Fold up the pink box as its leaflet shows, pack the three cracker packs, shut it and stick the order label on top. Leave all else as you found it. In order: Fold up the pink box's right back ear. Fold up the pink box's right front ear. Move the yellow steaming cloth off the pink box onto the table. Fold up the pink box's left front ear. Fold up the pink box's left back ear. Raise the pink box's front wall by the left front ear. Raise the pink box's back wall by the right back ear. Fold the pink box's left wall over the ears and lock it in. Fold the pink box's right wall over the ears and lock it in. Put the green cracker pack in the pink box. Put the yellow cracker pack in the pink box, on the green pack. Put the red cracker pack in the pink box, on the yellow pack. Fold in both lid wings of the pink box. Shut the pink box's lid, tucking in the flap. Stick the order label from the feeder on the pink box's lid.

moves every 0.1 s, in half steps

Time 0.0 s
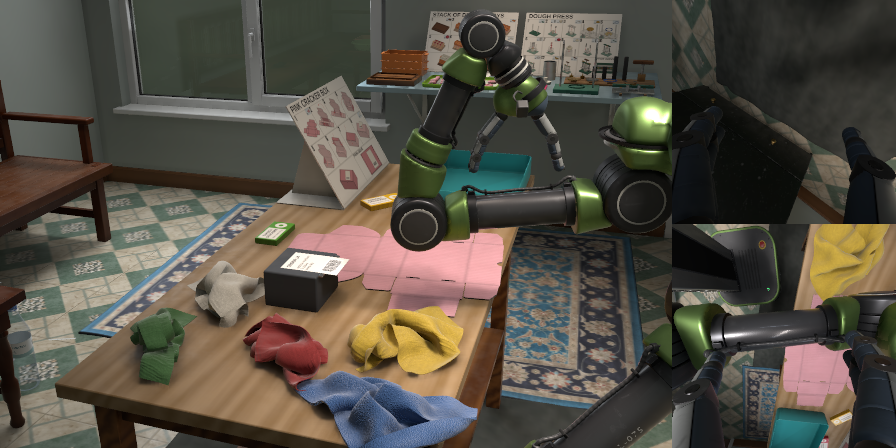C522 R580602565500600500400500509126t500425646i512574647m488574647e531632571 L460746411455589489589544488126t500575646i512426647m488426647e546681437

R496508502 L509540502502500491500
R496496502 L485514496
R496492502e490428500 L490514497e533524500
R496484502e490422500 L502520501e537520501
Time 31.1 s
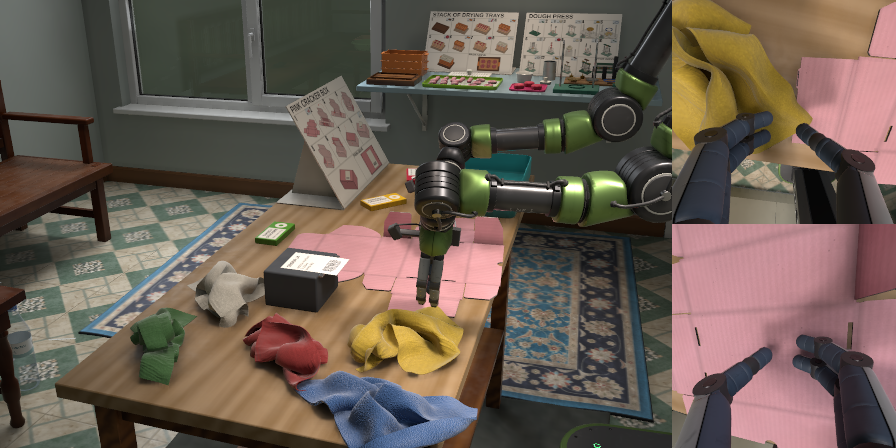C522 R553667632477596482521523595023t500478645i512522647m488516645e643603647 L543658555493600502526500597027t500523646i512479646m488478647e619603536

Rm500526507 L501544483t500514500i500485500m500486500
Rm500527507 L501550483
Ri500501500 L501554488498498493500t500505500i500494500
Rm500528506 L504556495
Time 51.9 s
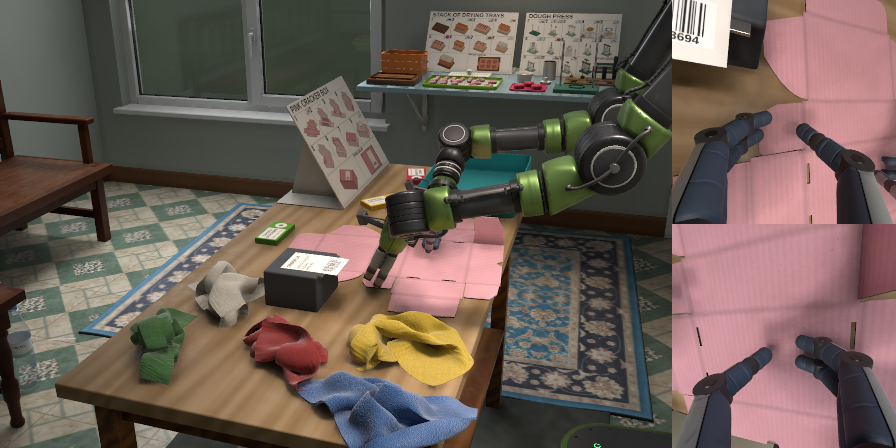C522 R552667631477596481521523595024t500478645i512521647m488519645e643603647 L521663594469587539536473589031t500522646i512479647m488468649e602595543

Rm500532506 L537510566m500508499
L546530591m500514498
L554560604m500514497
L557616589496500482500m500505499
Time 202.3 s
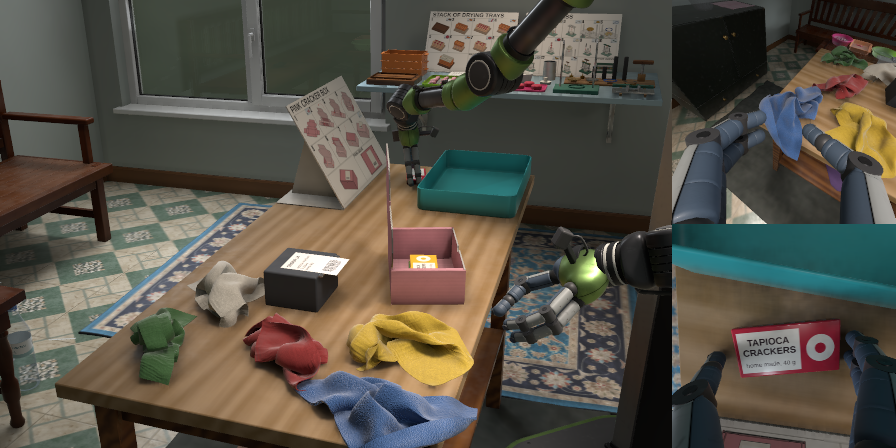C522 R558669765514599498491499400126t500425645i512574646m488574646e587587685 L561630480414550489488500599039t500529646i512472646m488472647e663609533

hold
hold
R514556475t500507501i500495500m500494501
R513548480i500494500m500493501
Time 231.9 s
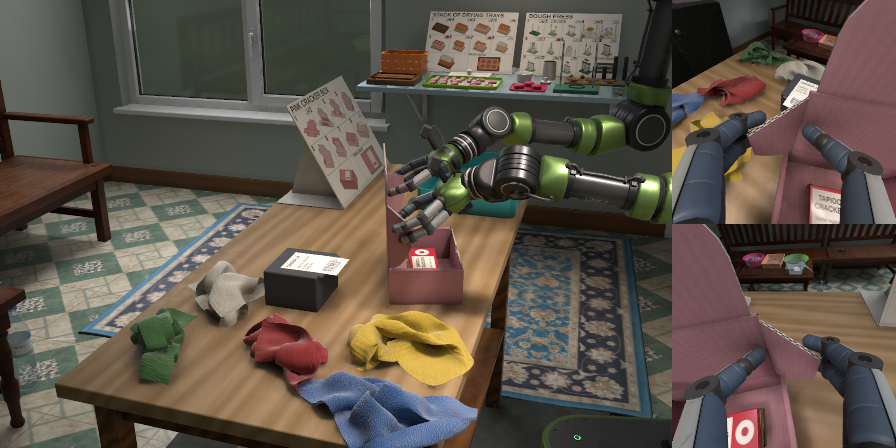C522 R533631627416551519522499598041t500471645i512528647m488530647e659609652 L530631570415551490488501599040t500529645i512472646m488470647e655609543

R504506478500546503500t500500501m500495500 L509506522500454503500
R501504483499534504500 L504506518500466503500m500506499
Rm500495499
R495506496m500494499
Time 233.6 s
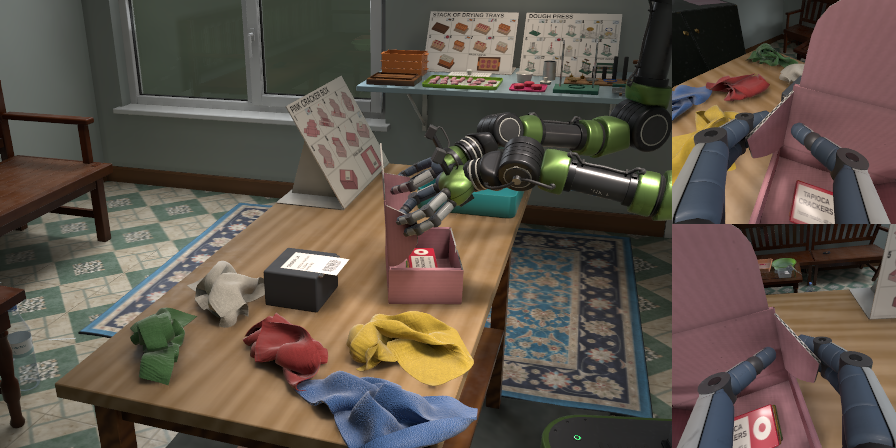C522 R534629622417550525529500596026t500482645i512521647m488530647e659609651 L532629575415550483481500598026t500517645i512478647m488469647e656609542

R496504492501488498500t500505500m500499499 L497502513500512500500t500495500i500501500
R496502492498488499500i500499500m500499500 L497504513500512500500t500495500
R497502490498488499500t500505500 L497504513500512500500t500495500i500502499
R497504490500488500500t500505500i500498499m500499500 L499504512500512500500t500495500i500502499
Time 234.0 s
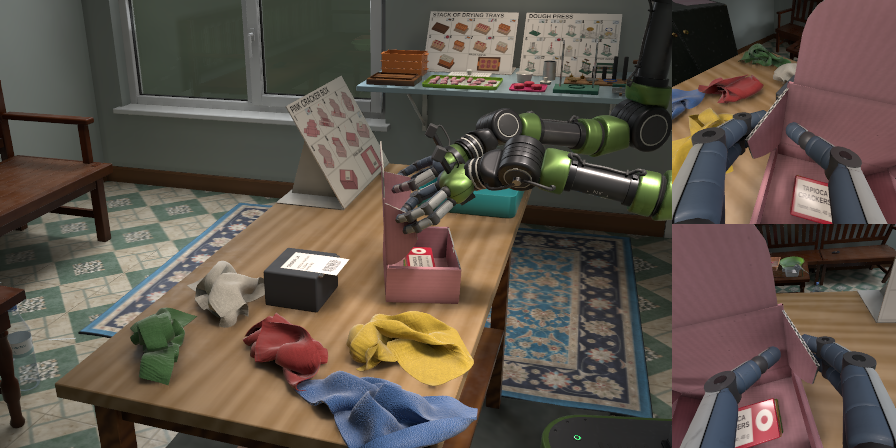C522 R535629620416550520523500597022t500488645i512525648m488531647e659609651 L533629576414550489488500599021t500510645i512475647m488468647e656609542

Rt500505500m500499500 L499504512t500495500
Rt500505500i500497499 Lt500494497i500509498m500508499
R496508499t500503498i500494498m500496499 Lt500485491i500518495m500517496
Rt500511494i500485496m500488497 Lt500477483i500527490m500525492
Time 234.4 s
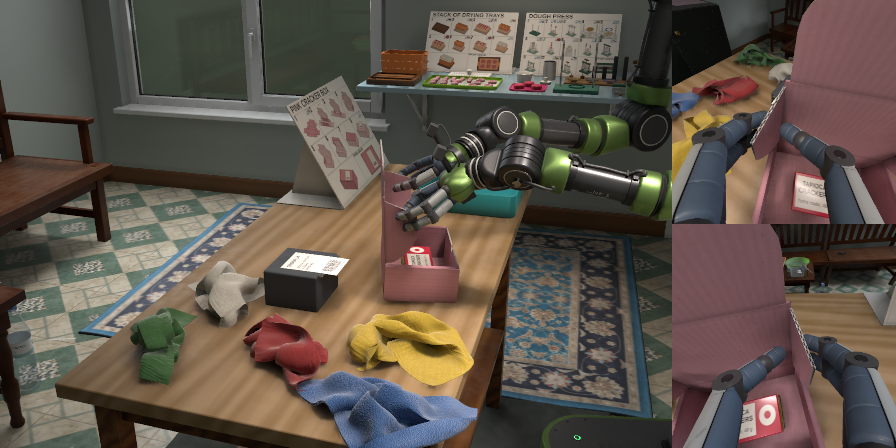C522 R535628619415550517519500598018t500493645i512526647m488531647e659609651 L533628577414550492491500600013t500504644i512476647m488471647e656609542

Rt500520487i500476492m500479494 Lt500478484i500525489m500523491
Rt500524483i500472489m500476492 Lt500483488i500523490m500519493
Rt500517487m500483494 Lt500484490
Rt500517489i500475490m500483494
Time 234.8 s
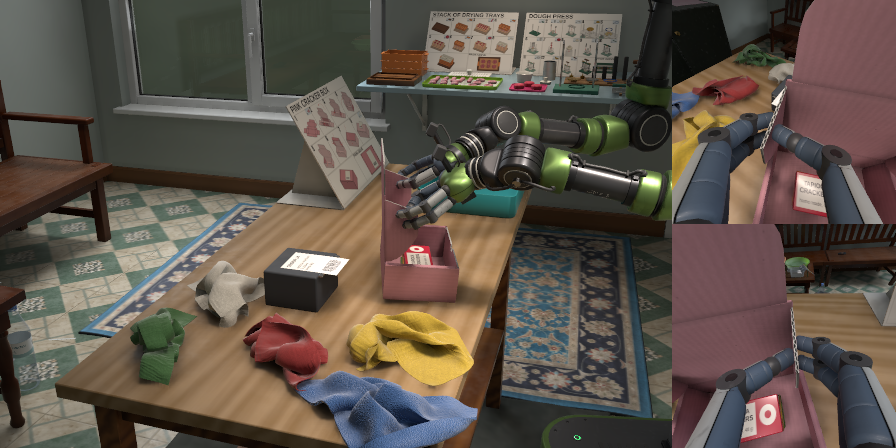C522 R535628620415550517519500598000t500504638i512518645m488519644e659609651 L533628577414550492491500600000t500495638i512484645m488480644e656609542

hold
hold
R498510499 L499510504
R504518501498494499500t500517488 L507520508500506500500
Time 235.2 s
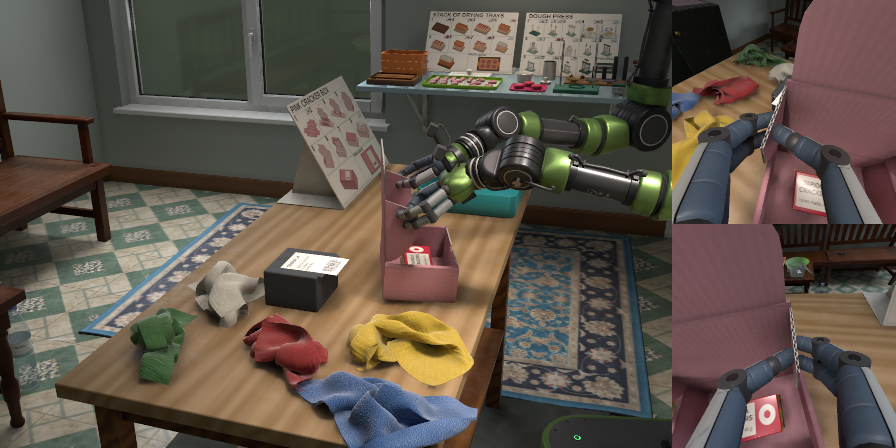C522 R535628620415550517519500598000t500504639i512518646m488519644e659609651 L533628577414550492491500600000t500495639i512483645m488480645e656609542

R514526501498488499500 L519530512500510500500
R524532501 L529536512498512499500
R534534498 L535538510
R538538496 L540538508i500525489
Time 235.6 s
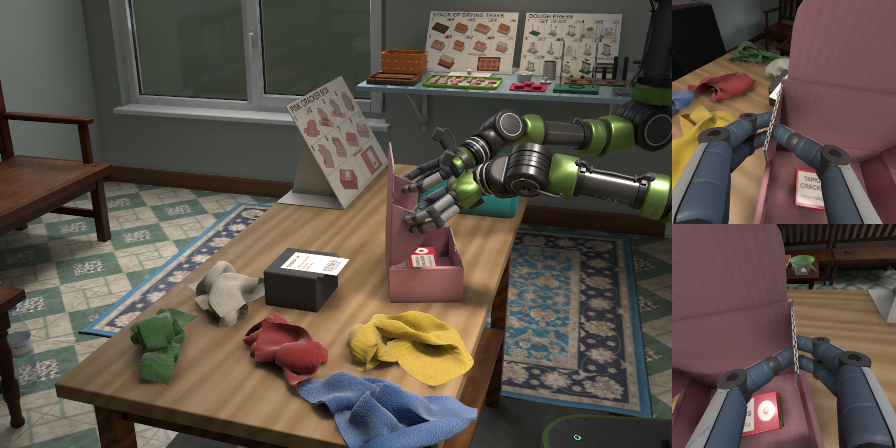C522 R539631620414550513515500599000t500504639i512518646m488518644e663609652 L537631578413549496496501600000t500495639i512483645m488481645e660609542

R541544496 L541546506
R541552496501498498500 L540554503
R540560498 L538560504
R537564501501492496500 L534566501501506496500
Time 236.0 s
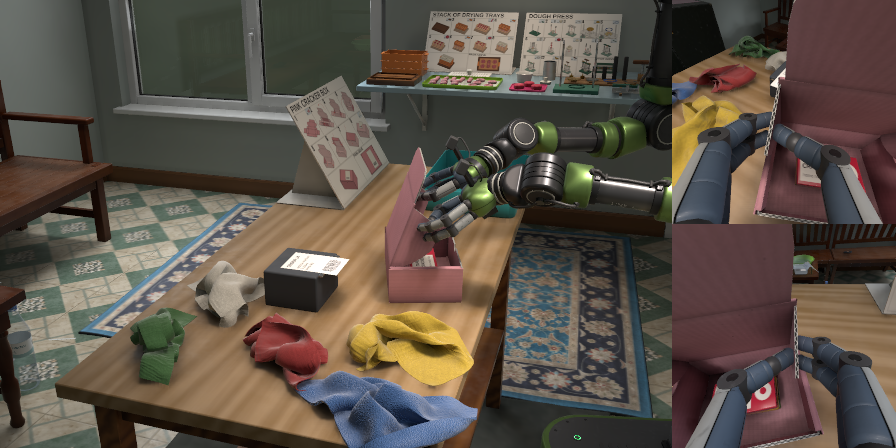C522 R545636620414549513515500599000t500504639i512519645m488518645e669609654 L544636578413549496496501600000t500495639i512483645m488481645e665609540

R533564503500486497500 L528566496501512496500
R528566506500482497500 L525566494501516496500
R525566507500484497500 L522566494501516496500
R519564505500488497500 L518564496
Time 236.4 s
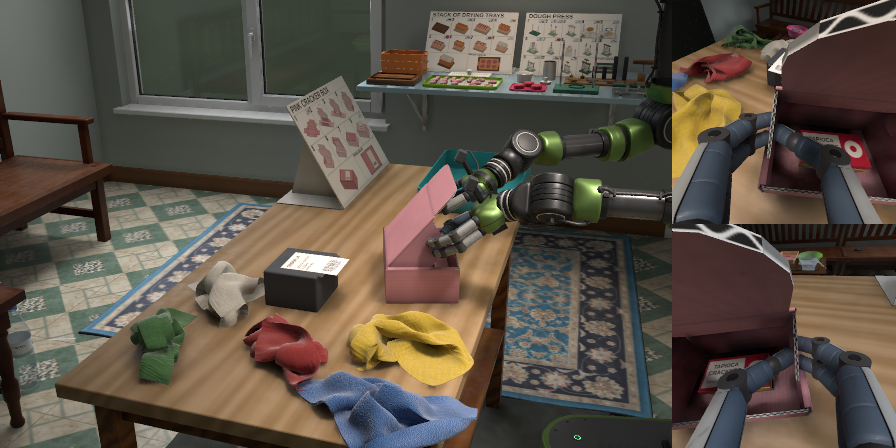C522 R550643620413549507508500600000t500504639i512518645m488518645e674609655 L548644577413549502503500600000t500496639i512483645m488481645e669608539

R513558503 L512558497
R507548500 L508548499500504497500
hold
R500524503t500518488m500482492
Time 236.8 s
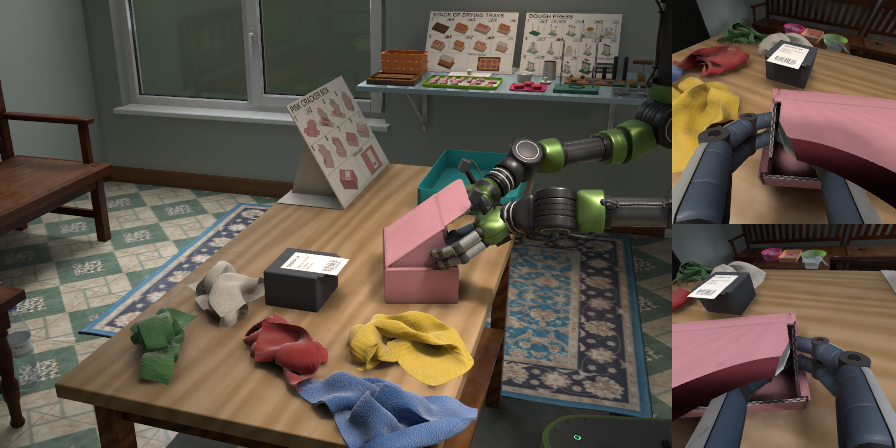C522 R552648620413549505506500600000t500504640i512517645m488518645e675609655 L549648577413549504504500600000t500496640i512483645m488482645e671608539

hold
Lt500482487i500523490m500516493
L498516503
Lt500486490i500518493m500512495
L498514503t500495497i500507498m500504498
Lt500501500i500499500m500499500
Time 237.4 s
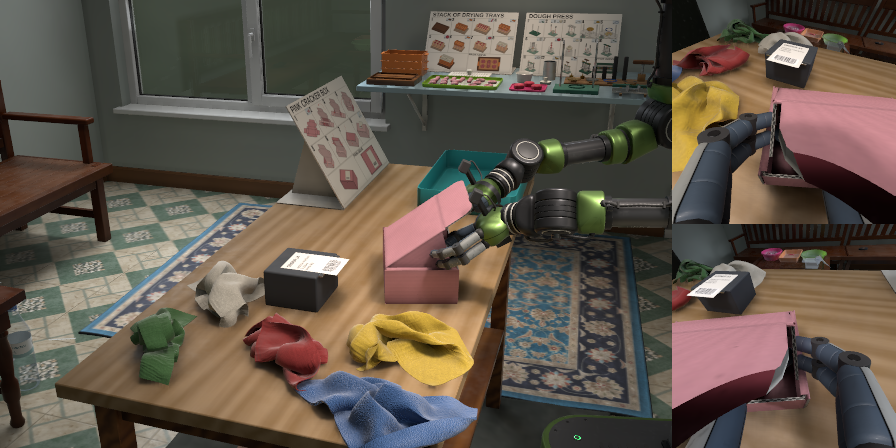C522 R552648620413549505506500600000t500504640i512517645m488518645e675609655 L550649577413549504505500600000t500497640i512483645m488482645e671608539

L498512503t500502500i500498500m500498500
L496510502t500503500i500498500m500497500
L496508502t500504500i500497500m500496500
L500504500t500525504i500487501m500486501
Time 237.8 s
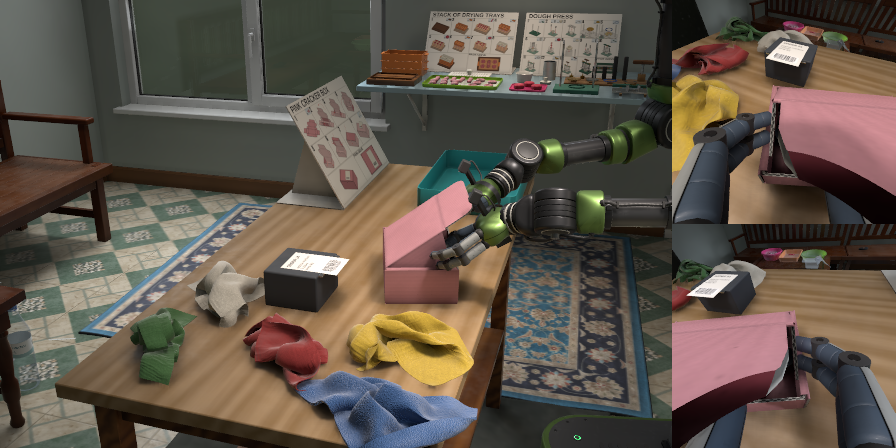C522 R552648620413549505506500600000t500504640i512517645m488518645e675609655 L550649577413550504505500600004t500500640i512480645m488479645e670608539

L521494489t500532505i500479501m500476501
L548486477t500535504i500474501m500473501
Rt500519487i500477492m500481491 L568486474t500525501i500483500m500483500
L572486472501500498500t500515500i500493500m500494500
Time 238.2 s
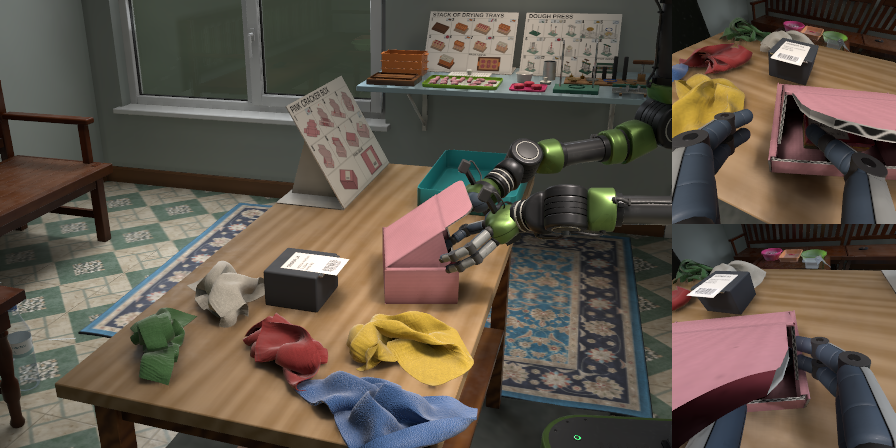C522 R552648620413549505506500600000t500504640i512517645m488518645e675609655 L555646574414550504505500600065t500536645i512456647m488453647e677607538

L547484448500500490500i500501500m500502500
L517480419499500479500t500503500m500505500
L484478399498500470500
L458480400496500466500
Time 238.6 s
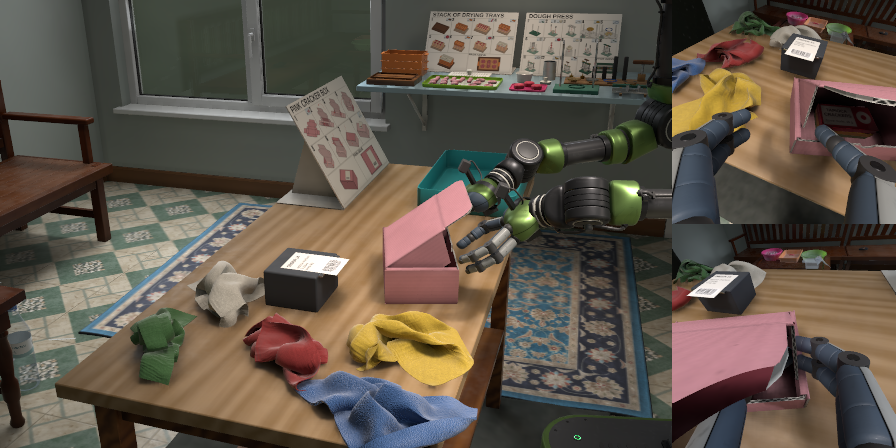C522 R552648620413548505506500600000t500503640i512517645m488518645e675609655 L560642564418556505505500600070t500543645i512456647m488456646e682606541

L430486421495502464500i500501500
L400490446491504463500t500501500
L378494469491506463500
L361496484489508461500
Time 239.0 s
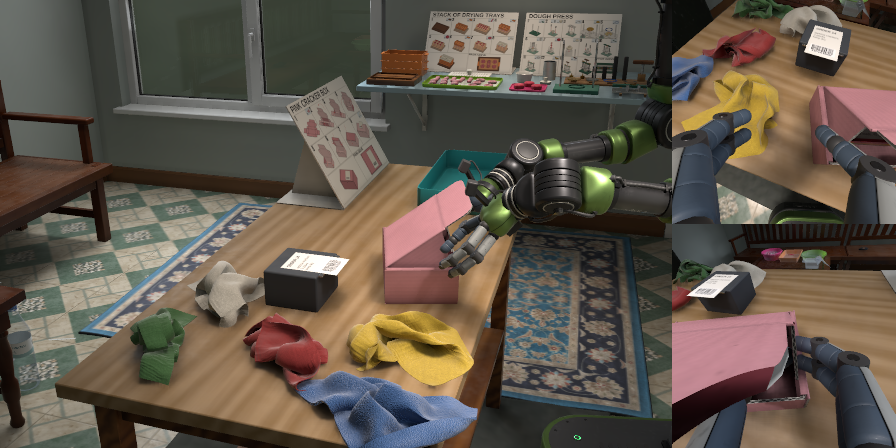C522 R552648620413549505506500600000t500503640i512517645m488518645e675609655 L548640554429571504508502600070t500544645i512457647m488456646e663609543

L355496495489508461500
L354510503492508458500
L369522523492506458500
L389534546494506458500
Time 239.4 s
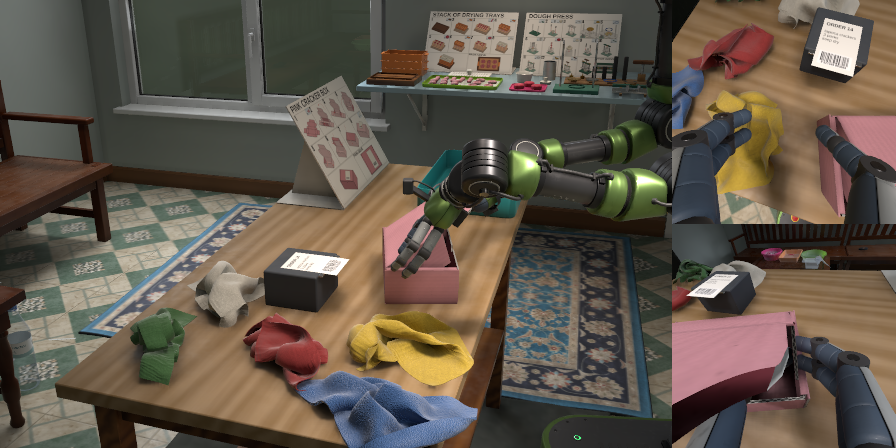C522 R552648620413549505506500600000t500504640i512517645m488518645e675609655 L528639554445583503513505599070t500544645i512457647m488456646e632606541

L425544578495504464500
L457552606497502468500
L487558626
L508562634498500483500
